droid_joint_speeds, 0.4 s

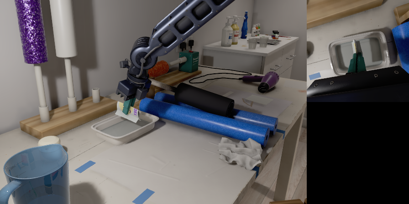R joints -22 53 32 87 128 -31 -143, 804 529 83, 28 26 -93, 68 -73 0, 2. Camera -100 561 456, 93 -13 -36, -13 -99 0

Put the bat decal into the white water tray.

[-0.02, 0.03, -0.02, 0.00, -0.03, 0.03, 0.03, 0.97]
